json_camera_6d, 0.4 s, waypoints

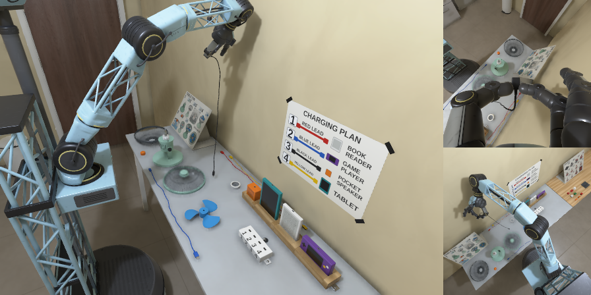R -59 -464 1315, -51 46 73, 47 -56 68, 9, tips 0 -19 158, 30 94 176, 0 13 161, -30 94 177. Base. Camera 940, 2 -86 -52
{"arm": {"position": [-0.059, -0.464, 1.315], "rotation": [-0.722, -0.688, -0.074, 0.466, -0.563, 0.683], "gripper": 0.009, "thumb": [0.000, -0.019, 0.158], "index": [0.030, 0.094, 0.176], "middle": [0.000, 0.013, 0.161], "ring": [-0.030, 0.094, 0.177]}, "base": [0.000, 0.000, 0.000]}

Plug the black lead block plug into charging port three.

{"arm": {"position": [-0.059, -0.463, 1.315], "rotation": [-0.723, -0.687, -0.074, 0.466, -0.563, 0.683], "gripper": 0.000, "thumb": [0.000, -0.010, 0.152], "index": [0.030, 0.094, 0.176], "middle": [0.000, 0.000, 0.154], "ring": [-0.030, 0.094, 0.177]}, "base": [0.000, 0.000, 0.000]}
